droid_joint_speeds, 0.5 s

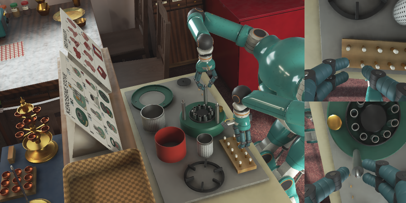R joints 127 73 -73 126 111 -92 86, 395 -146 181, 0 -1 -100, 100 -7 0, 18, tips 0 -17 146, 12 18 147, -12 18 147. L joints 141 91 -100 129 -70 83 -26, 399 243 152, -1 1 -100, 0 -100 -1, 18, tips 0 18 145, 12 -17 147, -12 -17 146. Torso joints 356. Base. Camera 929 1283 1245, -15 -79 -60, -96 26 -11

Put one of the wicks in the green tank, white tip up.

[0.10, 0.31, 0.18, -0.21, 0.23, -0.33, -0.39, 0.80, 0.000, 0.000, 0.000, 0.000, -0.004, 0.000, 0.000, -0.004, 0.000, -0.18, -0.79, 0.03, -0.05, -0.20, -0.34, 0.45, 0.92, 0.000, -0.004, 0.000, 0.000, 0.003, 0.001, 0.000, 0.004, 0.000, 0.001, 0.000, 0.000, 0.000]
